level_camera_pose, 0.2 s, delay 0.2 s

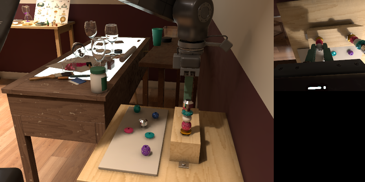R 141 285 657, 0 100 0, -19 0 -98, 20. Camera 1204, 0 38 92, 100 0 0
R535571414500600500481500402020

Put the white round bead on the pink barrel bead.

R535573414500600500481500402010
